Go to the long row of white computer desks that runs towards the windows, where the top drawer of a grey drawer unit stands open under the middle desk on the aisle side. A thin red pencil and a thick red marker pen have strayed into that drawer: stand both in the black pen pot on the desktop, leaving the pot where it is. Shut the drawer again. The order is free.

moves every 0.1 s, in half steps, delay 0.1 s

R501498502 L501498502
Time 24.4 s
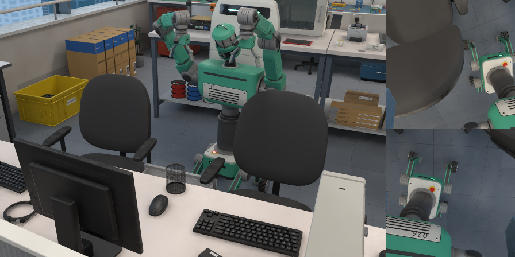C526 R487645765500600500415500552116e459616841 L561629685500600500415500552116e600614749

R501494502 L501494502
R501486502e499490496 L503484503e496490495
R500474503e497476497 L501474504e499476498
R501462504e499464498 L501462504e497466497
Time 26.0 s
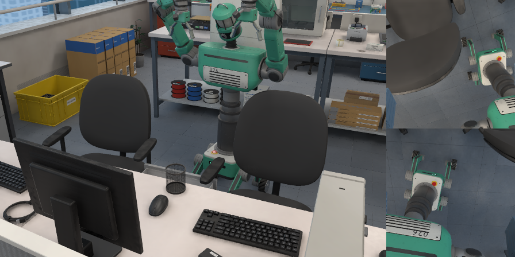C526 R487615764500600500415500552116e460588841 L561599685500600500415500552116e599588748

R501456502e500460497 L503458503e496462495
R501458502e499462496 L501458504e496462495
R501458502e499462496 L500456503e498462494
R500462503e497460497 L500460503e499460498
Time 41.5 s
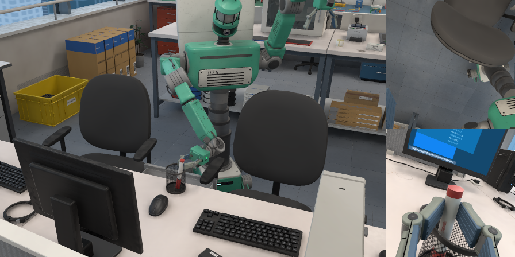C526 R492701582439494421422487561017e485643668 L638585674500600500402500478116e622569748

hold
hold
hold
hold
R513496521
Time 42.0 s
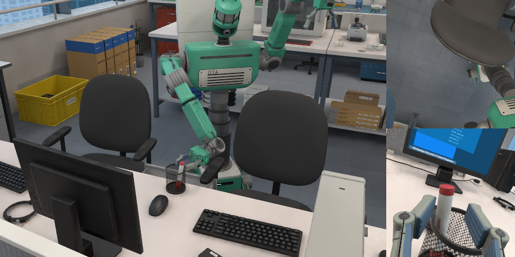C526 R492701582439494421422487561037e485643668 L638585674500600500402500478116e622569748

R528494542502500499500
R535496552512500492500
R531504558521500484500e484466503
R520516560527500482500e473474500
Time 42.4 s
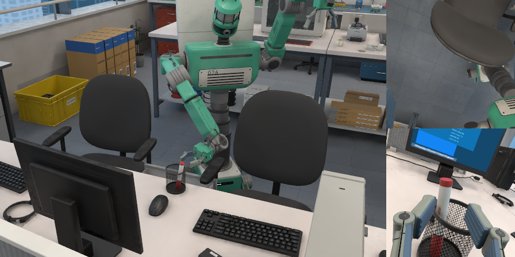C526 R497701589439499421422486561037e486639669 L638585674500600500402500478116e622569748

R510526560530500479500
R501536560531500478500
R494544563533500480500
R488550566533500480500
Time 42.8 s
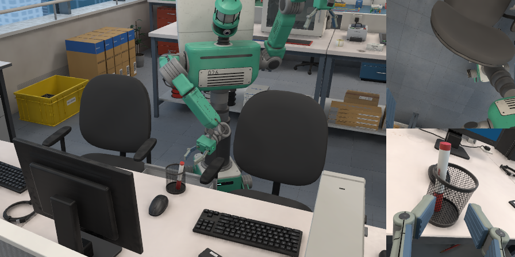C526 R500707603441525423419485557036e478632669 L639585674500600500402500478116e622569748

R487550564531500478490e449500499
R484554564531500478500e446508499
R484556564533498480500e445510500
R484556564533498480500e443512502
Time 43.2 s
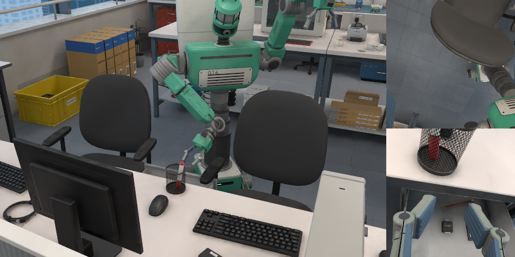C526 R498719617448551432416485553036e468631669 L639585674500600500402500478116e622570748

R484554564531498478500e442516503
R484554564531498478500
R483554563531498478500
R483554563531498478500
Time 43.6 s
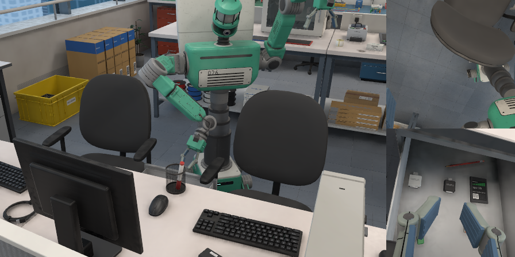C526 R494732630459573446413486548026e455634670 L638585674500600500402500478116e622570748

R486554563531498478500
R486552563531498478500e447530512
R484552561531498478500e444534514
R484554558531496478500e445532516
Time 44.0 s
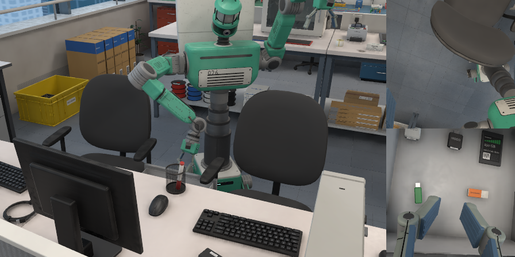C526 R491744644473589464410490543026e443639672 L638585674500600500402500478116e622570748

R486556557530496477500e455534515
R486556554529498478500e456538517
R488554547529498478500
R493546532525498481500
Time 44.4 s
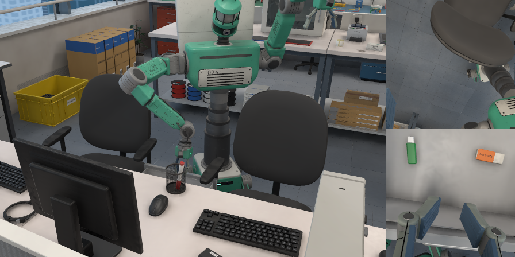C526 R488757656489598486408496540026e432646676 L638585674500600500402500478116e622569748

R496532517518498484500
R499516508509498492500
hold
hold
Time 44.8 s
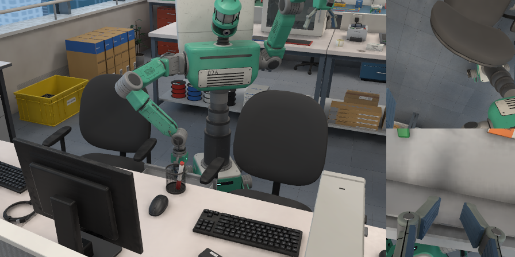C526 R486765661500600500407501538026e428651678 L638585674500600500402500478116e622570748

R501496502500500500500
hold
R501496504
R503496513
R508496522
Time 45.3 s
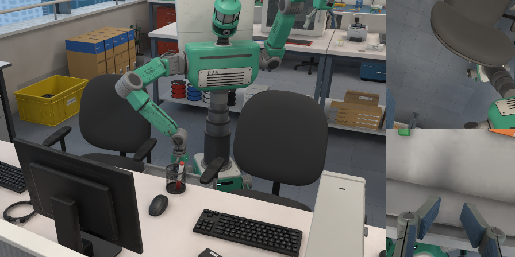C526 R487765661501600500407501538027e428651678 L638585674500600500402500478116e622570748

R512498529
R512498532
R511498528
R509496526
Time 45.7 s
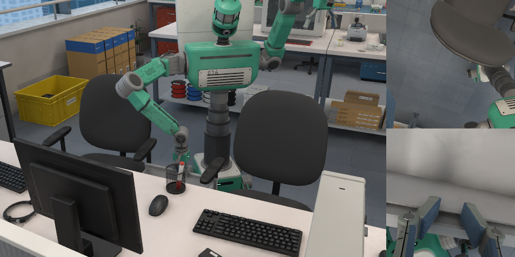C526 R489765667500600499407501538026e429651677 L638585674500600500402500478116e622570748

R502484509
R495474488500504503500
R489476478496514511500
R482484476494524518500
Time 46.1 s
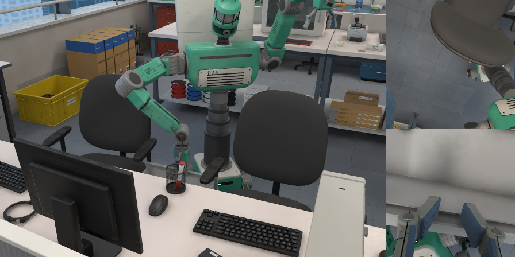C526 R488762667499600499408499540026e429650677 L638585674500600500402500478116e622570748

R474494473493528522500e516502491
R467502468491528523500
R463508466490528522500
R459510464489528520509
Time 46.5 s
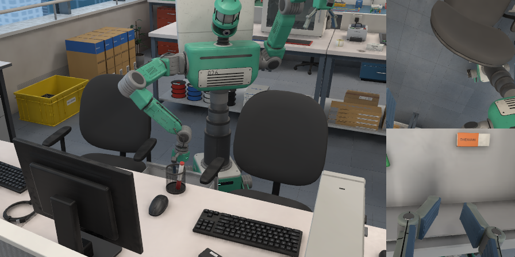C526 R482762660482598496420488559026e432649676 L638585674500600500402500478116e622570747

R454512463487526522500
R455514460484526522500
R453514458484526522500
R453514458484526522500e520522493
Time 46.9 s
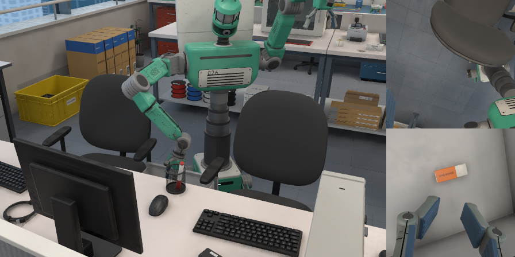C526 R472766651465593492436483575034e437651674 L638585674500600500402500478116e622570747

R452514457483524520500e519528494
R452516457480524520500e522530494
R451516455479524518500
R449518457479522518500
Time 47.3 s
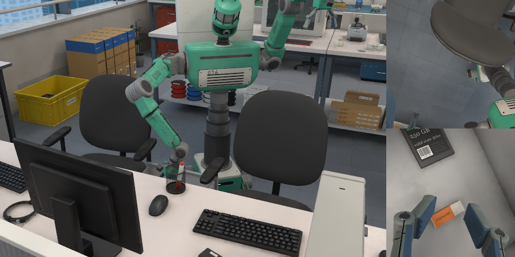C526 R461770641450586488455486588035e441656672 L638585674500600500402500478116e622570748

R452520457477522520500
R453522458477520520500
R460518466480516517500
R471514475484512512500
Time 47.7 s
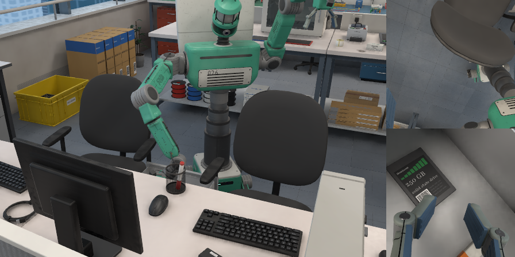C526 R450776631436575485471495596035e447664671 L638585674500600500402500478116e622570748

R487506488491506505500
hold
hold
hold
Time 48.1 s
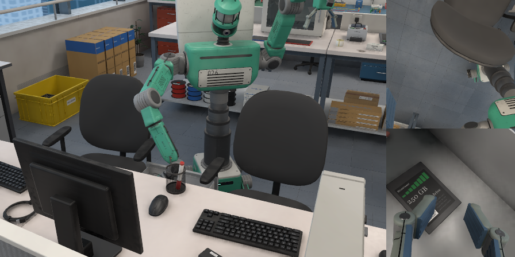C526 R447777629433572484476499597035e450668671 L638585674500600500402500478116e622570748

hold
B501497505
B505488519
B509477536
B511470547
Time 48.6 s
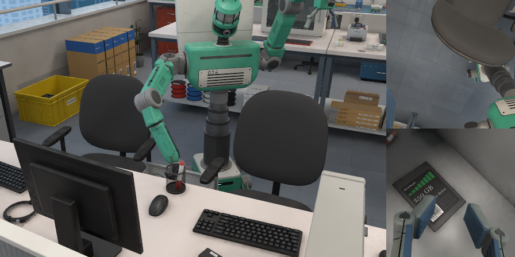C526 R450777625433572482473499596035e450668668 L640585676500600500403500475116e621570748

B512469549
B510474541
B506485525
R503492503498500501500
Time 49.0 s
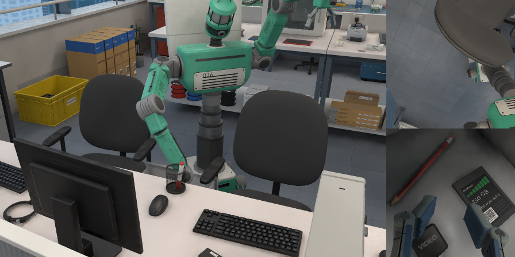C526 R460778606436572473460499592035e455668649 L640584681500600500407500463116e613570752

hold
hold
hold
hold
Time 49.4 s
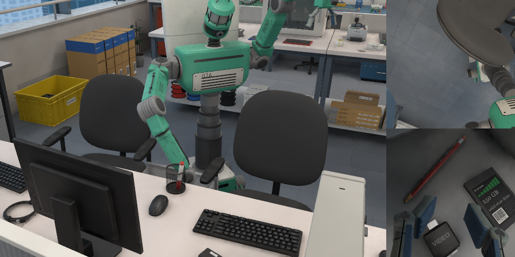C526 R463777605436572472459500591036e457668647 L643585683500600500408500461116e614570753

hold
hold
hold
hold
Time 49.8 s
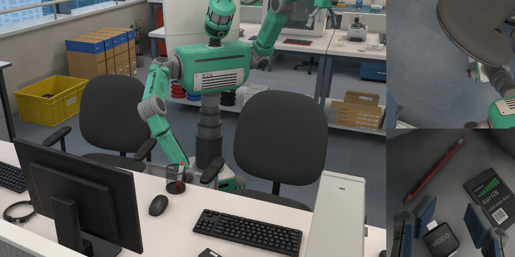C526 R462777604436572472459499591035e457668647 L642585682500600500408500461116e612570752

R503496503
R503500495
R504506480498502501500
R504512470
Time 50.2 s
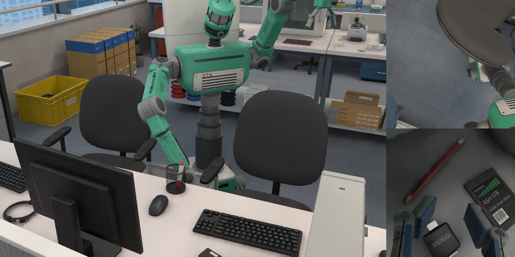C526 R462778604436572472459500591035e457668647 L642585682500600500408500461116e613570752

R504516465498504501500
R504518465
R501522467498502504500
R495524470498502504500
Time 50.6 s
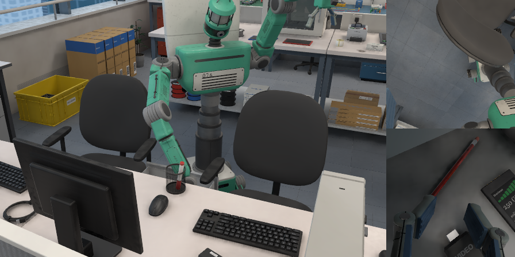C526 R463782596435571473461500592035e463676649 L642585682500600500408500461116e613570752

R491528474498502501500
R489526481
R488520489497500500500
R490510495497500500465
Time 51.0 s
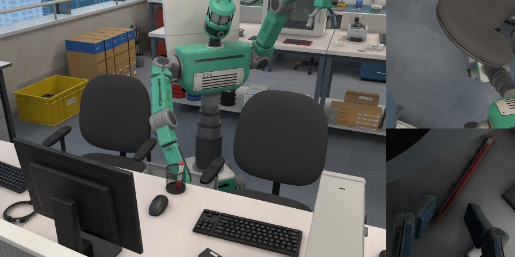C526 R461789590433570474463499593035e469687653 L642585682500600500408500461116e613570752

R493506501
hold
hold
hold
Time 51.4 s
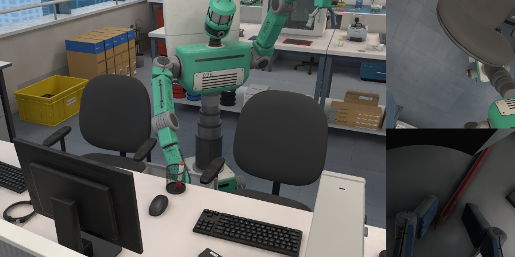C526 R460790589433569474464500593021e470690655 L642585683500600500408500461116e613570752

hold
hold
hold
hold
R510488512
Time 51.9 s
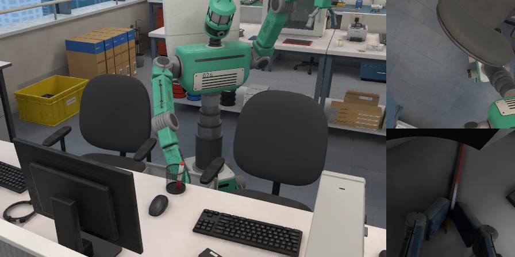C526 R460790589433569473463500593007e470690655 L642585683500600500408500461116e613570752

R525470523
R528450542499502496500e474434470
R524442561498502491500e453418470
R512438577500502484500e437412473
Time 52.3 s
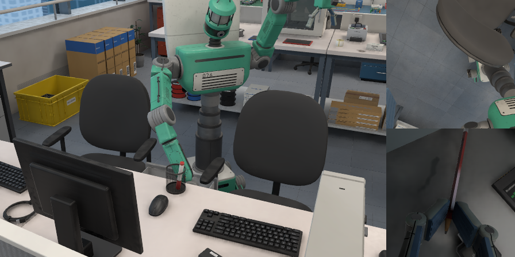C526 R465784595435571473463502593007e467681650 L642585682500600500408500461116e613570752

R502436588501502480500e422412483
R496430590503504476500
R497426588503504473500
R497422582504504470500
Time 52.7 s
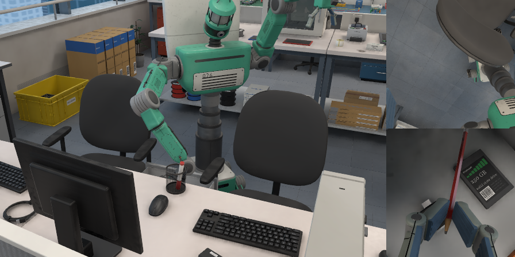C526 R466770614447581474465508593007e449660646 L642585682500600500408500461116e613570752

R499416578504502470500
R500410567504502468500e388442542
R502404557505502466500e381452555
R504400547505502464500
